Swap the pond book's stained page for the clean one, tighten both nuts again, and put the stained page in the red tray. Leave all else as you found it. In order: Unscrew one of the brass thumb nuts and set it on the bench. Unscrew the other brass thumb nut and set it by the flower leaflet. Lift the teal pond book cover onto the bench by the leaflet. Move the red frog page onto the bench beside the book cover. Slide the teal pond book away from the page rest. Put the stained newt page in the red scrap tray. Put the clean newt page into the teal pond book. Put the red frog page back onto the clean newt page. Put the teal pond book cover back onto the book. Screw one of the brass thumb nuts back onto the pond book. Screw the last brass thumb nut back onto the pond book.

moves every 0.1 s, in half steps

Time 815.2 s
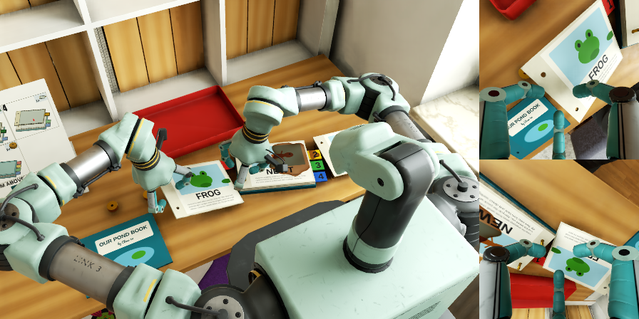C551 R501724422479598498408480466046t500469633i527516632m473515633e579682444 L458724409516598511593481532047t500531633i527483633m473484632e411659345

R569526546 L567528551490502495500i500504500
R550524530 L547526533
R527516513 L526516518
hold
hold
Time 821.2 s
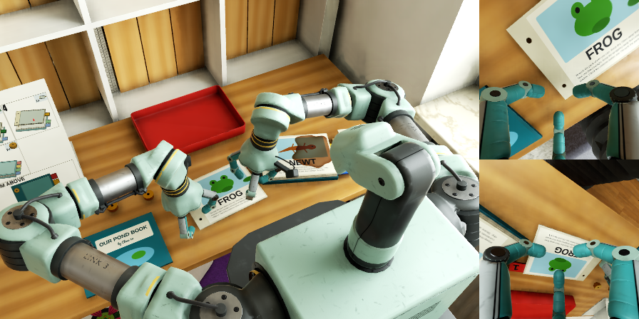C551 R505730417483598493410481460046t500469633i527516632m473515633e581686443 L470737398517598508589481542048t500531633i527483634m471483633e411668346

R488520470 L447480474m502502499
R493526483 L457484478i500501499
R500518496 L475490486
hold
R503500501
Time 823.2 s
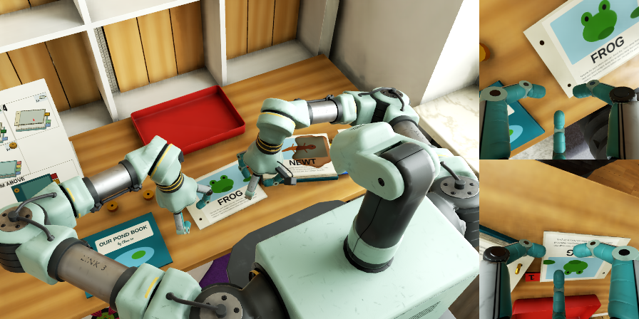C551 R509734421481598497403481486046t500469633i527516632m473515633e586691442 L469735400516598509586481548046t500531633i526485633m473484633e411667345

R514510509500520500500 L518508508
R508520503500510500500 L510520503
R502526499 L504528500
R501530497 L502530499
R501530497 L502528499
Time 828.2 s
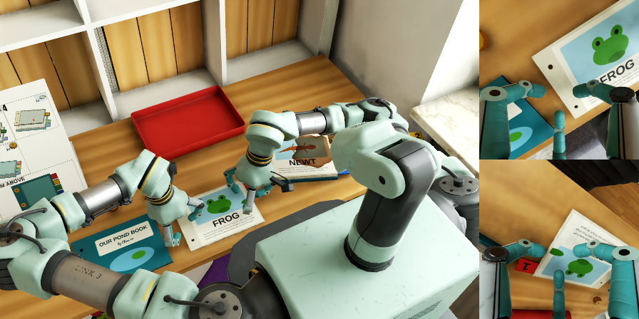C551 R503741414483598491411481458046t500469632i527516632m473515633e579696440 L463741395517598508589481541046t500531633i527485633m473485633e408669338

R499522498 L503522501
R499510498501502502500 L504510500
R496500495 L507500502
R491498493 L514498503
R486498492500500500500t500500501 L517498506
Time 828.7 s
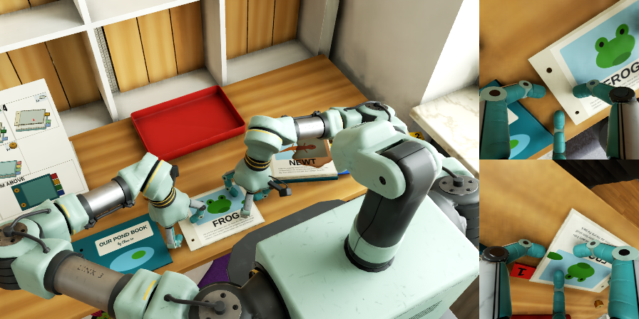C551 R502743413482598492411481459046t500469632i527516632m473515633e578698439 L465743396517598508589481541046t500531633i527484632m473485632e409671339

R486498492 L517496506
R492490495 L512490504
R496480495 L510480503500500500500
R499468496 L507468502
R499460498t500504499 L504458500i501503500m500503500
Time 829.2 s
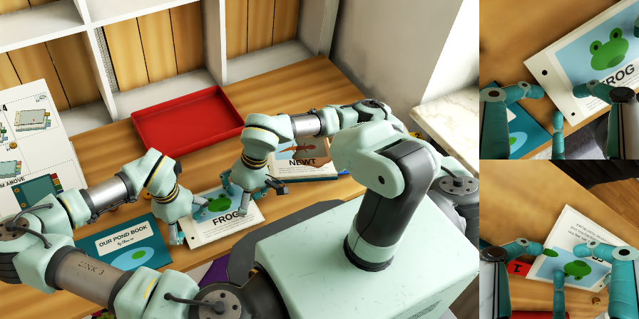C551 R501740413483598492411481459049t500465634i527516632m473515633e576697439 L466740397517598508589481542047t500531633i527482633m473482633e409670341

R499456498t500505498 L504456499i501504500m500504500
R499458496t500506498 L504456499
R499468496t500506497 L504470500i500505499m499505500
Rt500507497 L504482500
Li500505499
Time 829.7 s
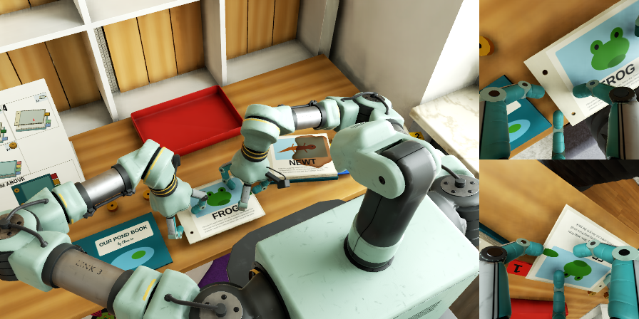C551 R501734413483598492411481459048t500466634i527516632m473515633e575692440 L466734396517598508589481542047t500531633i527483633m473483633e409666341

Rt500508496 Lm499505499
Li501505499
R496496495t500509496 L504496499i501506499m499506499
R480496488t500509496 L489496494
R460496479 L470496484
R433496466t500509497 L443496471
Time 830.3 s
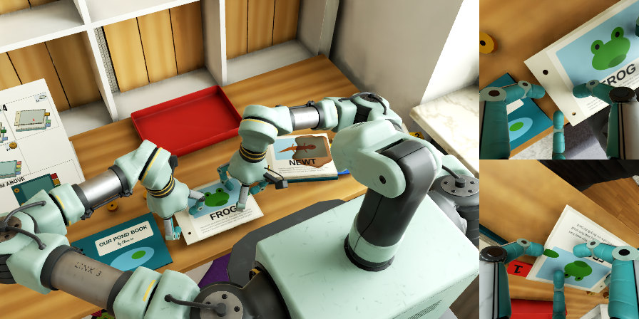C551 R500734412483598492411481459048t500466633i527516632m473515633e572692440 L464734396517598508589481542046t500531633i527483632m473483633e408666338

R412496455501498502500t500510497 L422496460i501506499m499506499
R395496446 L406496451m499507499
R388494443t500511497 L397496446500498500500i501507499
R385494442 L395496444
R385496442501498502500 L395496446
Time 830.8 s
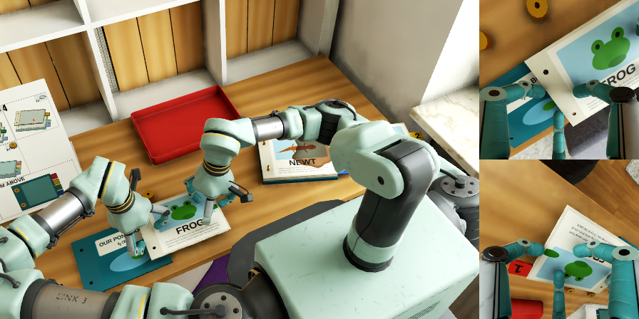C551 R478734402484598492411482458047t500467634i527516632m473515633e551691432 L443734385517598508588481543046t500531633i527484632m473484632e403664318

R383496443t500511496 L396496448m499507500
R383496443 L397496446
R385494442t500511496e399474428 L399496445i501506500
R392496443e406472425 L405500449e502494439
R413508454e427482434 L426510460e504498460
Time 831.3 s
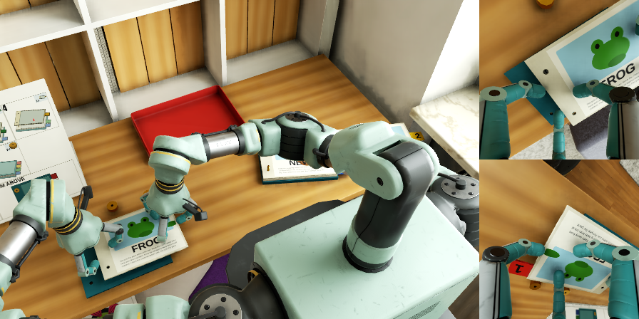C551 R456734391484598492411482458047t500468635i527516632m473515633e529687418 L421734374517598508588481543046t500531633i527484633m474484633e402664299

R438520466500498504500t500511496e449496447 L450522472500500500500m498507499e503502480
R467532481e472506468 L480532486
R483530489e486508482 L496532495
R493520494 L506522500
Rt500511496 Lm498507499
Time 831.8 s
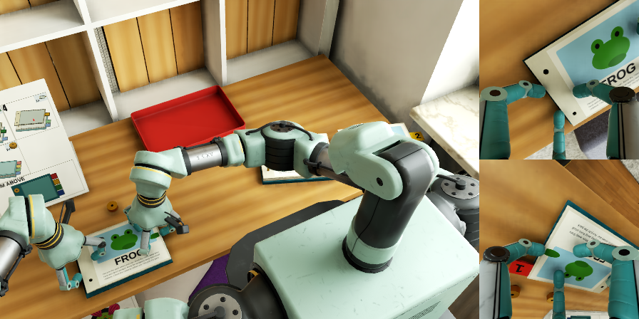C551 R446740387484598492411482457047t500468635i527516632m473515633e523687412 L411741369517598508588482543046t500531633i527484633m473485633e403665296

hold
hold
R497498493 L511498502
R497500493 L511500500
R502500493 L506500500i501507499
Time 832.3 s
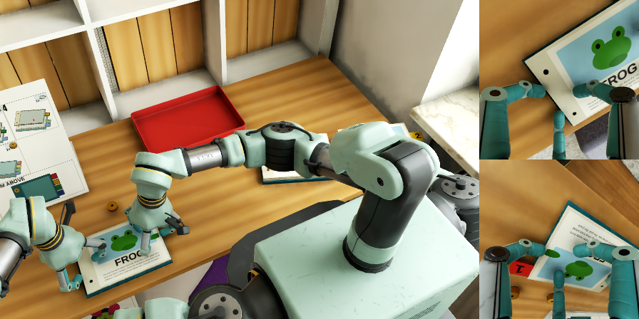C551 R446741387484598492411482457046t500469635i527516632m473515633e523687412 L411741369516598508588482543046t500531633i527484633m473484633e403665296

R507500495 L503498497
R510498498 L498496494
R511498502t500508497 L495494493
R514496503t500506498 L493494494i501504499
R514494503t500503499 L492494495i501502499
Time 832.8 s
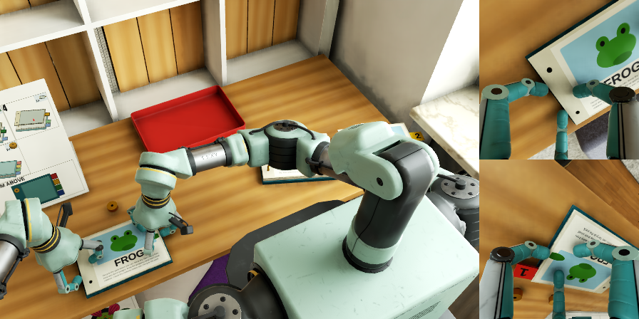C551 R448741387483598492412481457041t500477632i527516632m473515633e525688414 L409741368517598508588481543044t500531633i528490632m471490632e403665295

R511486502t500500499 L494486496i501501500m500500499
R507476502t500494501 L497476497i500495501m501496500
R504466500t500493501 L501466497i499494501m502494501
R504462499t500494501 L502462499
R503462501 L502460499
